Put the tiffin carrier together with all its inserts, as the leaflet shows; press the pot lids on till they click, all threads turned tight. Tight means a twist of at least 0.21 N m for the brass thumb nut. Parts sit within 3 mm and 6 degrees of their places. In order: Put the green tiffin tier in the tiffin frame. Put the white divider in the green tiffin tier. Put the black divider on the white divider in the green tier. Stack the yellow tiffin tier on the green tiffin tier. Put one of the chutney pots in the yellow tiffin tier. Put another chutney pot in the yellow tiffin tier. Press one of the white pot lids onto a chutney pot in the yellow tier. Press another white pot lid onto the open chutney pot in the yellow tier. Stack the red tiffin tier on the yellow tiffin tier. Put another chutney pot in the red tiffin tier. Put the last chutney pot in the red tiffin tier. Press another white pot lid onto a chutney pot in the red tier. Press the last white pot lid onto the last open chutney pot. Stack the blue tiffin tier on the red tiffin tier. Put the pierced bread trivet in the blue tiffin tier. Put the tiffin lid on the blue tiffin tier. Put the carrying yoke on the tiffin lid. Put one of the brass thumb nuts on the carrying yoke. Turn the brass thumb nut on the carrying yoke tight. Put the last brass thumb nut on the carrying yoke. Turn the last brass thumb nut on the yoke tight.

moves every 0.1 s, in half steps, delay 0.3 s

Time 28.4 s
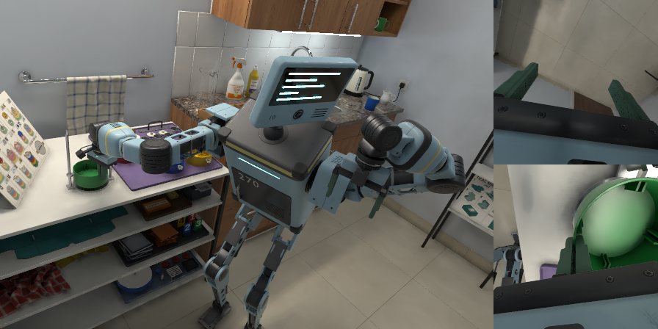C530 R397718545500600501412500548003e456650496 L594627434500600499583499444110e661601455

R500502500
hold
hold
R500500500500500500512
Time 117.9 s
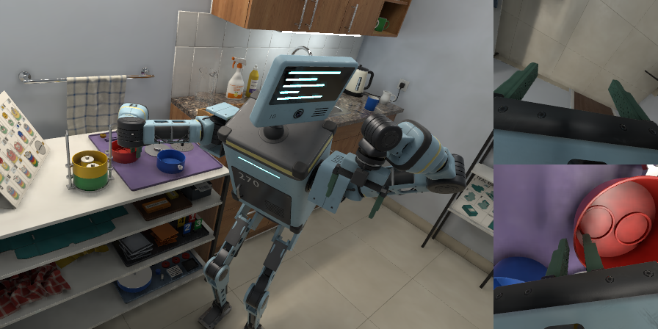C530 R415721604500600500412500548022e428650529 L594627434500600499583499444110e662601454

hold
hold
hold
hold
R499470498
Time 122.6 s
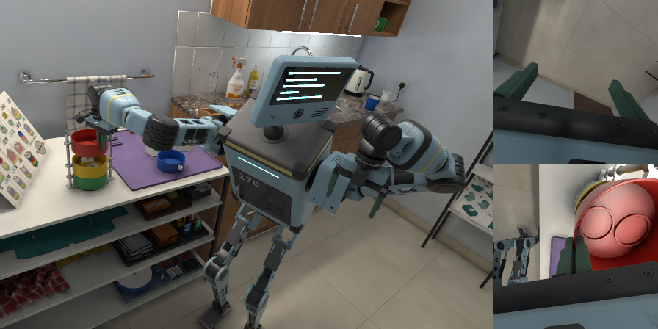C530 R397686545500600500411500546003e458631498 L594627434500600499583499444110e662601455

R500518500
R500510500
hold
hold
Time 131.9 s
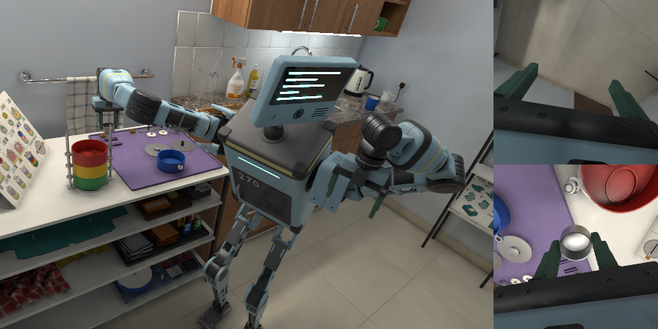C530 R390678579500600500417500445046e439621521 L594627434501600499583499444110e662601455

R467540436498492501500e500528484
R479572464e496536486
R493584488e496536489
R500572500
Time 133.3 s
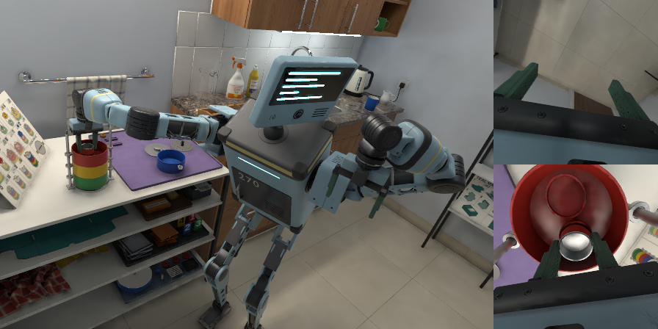C530 R378694558500600500422500437046e440632514 L594627434500600499583499444110e661601455

R500510500
R500510500
hold
R500500500
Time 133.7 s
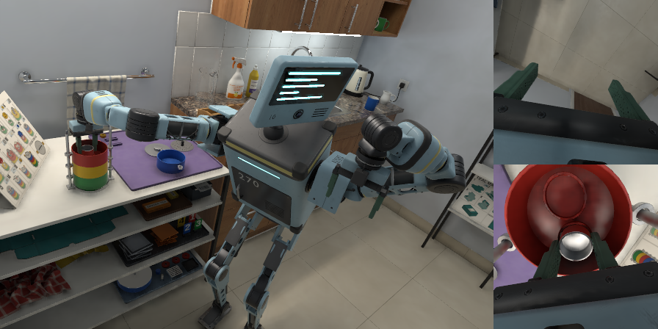C530 R378696558499600500423500437046e440633513 L594627434500600499583499444110e661601455

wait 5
R500500500500500500510
R500500500500500500508
hold
hold
hold
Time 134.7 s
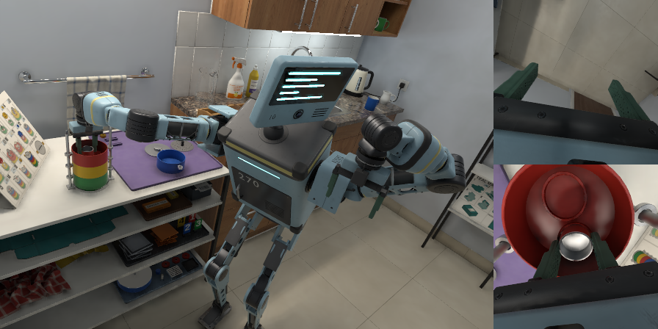C530 R378697558499600500423500437049e440634513 L594627434500600499583499444110e661601455

hold
R502470499
R503436501
R505410509500502500500
R509406520500504500500e503452517
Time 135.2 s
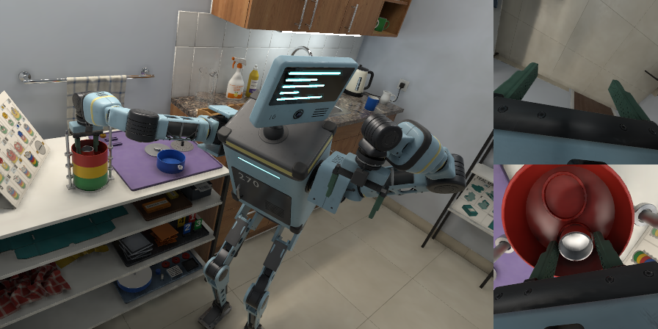C530 R378697558500600500422500437054e440634513 L594627434500600499583499444110e661601455

R521424548500508500500e502452522
R535452575500512500500e495464526
R542486591499514498500e487484526
R545510596501516497500e481492530
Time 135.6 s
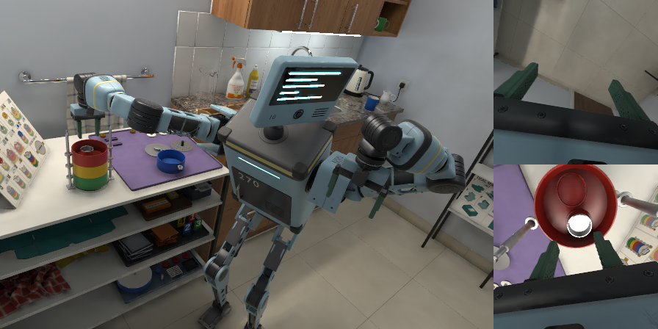C530 R380678562499600500421499438054e442626515 L594627434500600499583499444110e661601455

R545524596502516499500e479498531
R544526595500516500500e474500539
R545526596500516500500e472498547
R545524596500516500500
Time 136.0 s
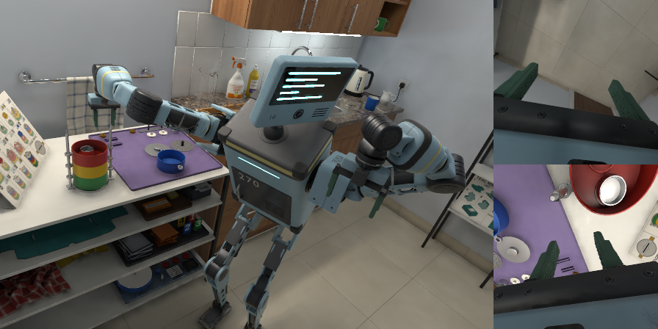C530 R390676581500600500415500448054e439620521 L594627434500600499583499444110e662601455

R546526598502516499500
R545526596502516499500
R546526598500516500500
R545524596500516500500e475502575
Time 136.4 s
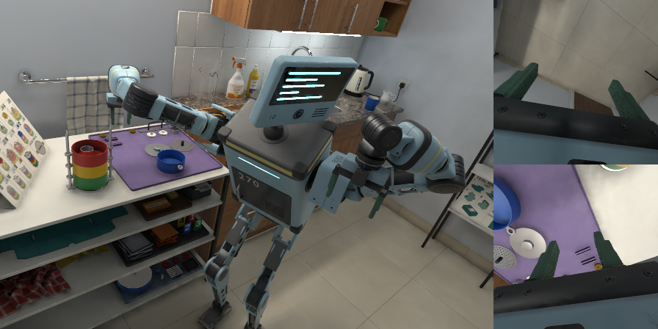C530 R400681602499600500409499459054e433620531 L594627434500600499583499444110e662601455

R547524595500516500500e480500579
R545524596500516500500
R545526596502516499500
R545526596502516499500
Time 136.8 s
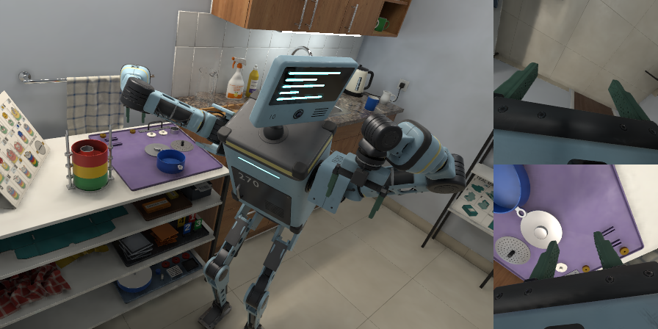C530 R411687623500600500405500470054e427621547 L594627434500600499583499444110e662601455

R545524596501516502500
R546526598501516502500
R547526595500516500500
R544524595500516500500e507546594
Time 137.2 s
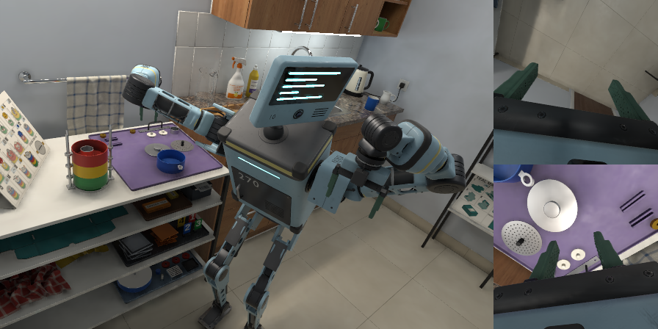C530 R421692644500600500402500482054e424625566 L594627434500600499583499444110e662601455

R544524595502516499500e512552591
R545524596502516499500
R545524596501514502500
R547526595501514502500
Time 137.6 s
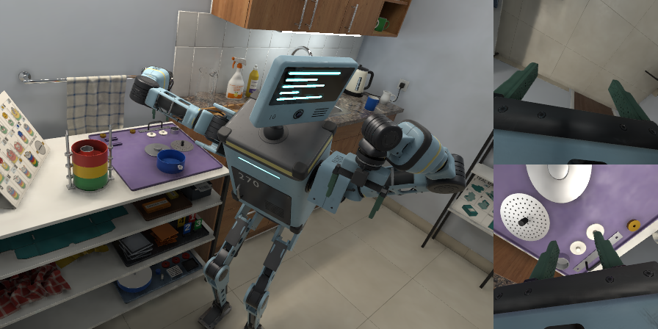C530 R431698665500600499400500494054e425633587 L594627434500600499583499444110e662601455

R542528587501514502500
R534530573501512502504
R518536543502508499500
R505540513
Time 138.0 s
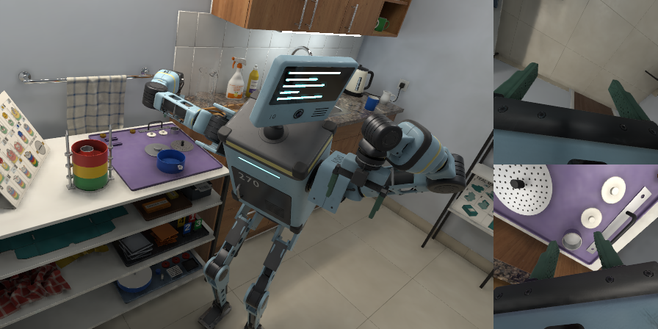C530 R442703686500600500400500506054e432644608 L594627434500600499583499444110e662601455

R500526500501500502500
R499508498
hold
hold
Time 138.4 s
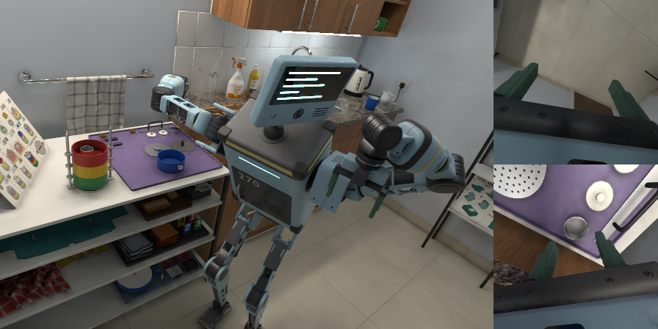C530 R446711694500600500401500510058e438651618 L594627434500600499583499444110e662601455

R497524499
R497548499
R500554500
R500548500
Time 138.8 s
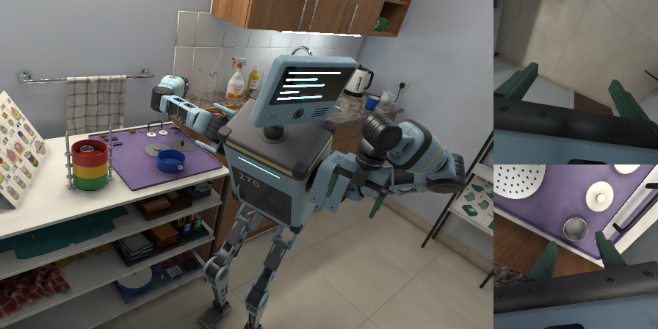C530 R446712694499600500401499510058e438651617 L594627434500600499583499444110e662601455

R501538502
R500530500
R502516499
R500504500
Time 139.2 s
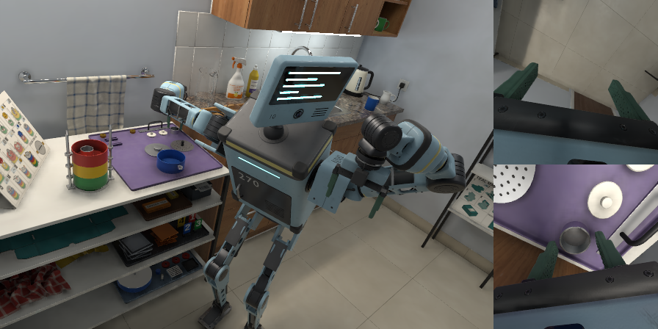C530 R445723694499600500401499510058e439653618 L594627434500600499583499444110e662601455

hold
R500500500500500500460
R500500500500500500460
R500500500500500500460
R500500500500500500490
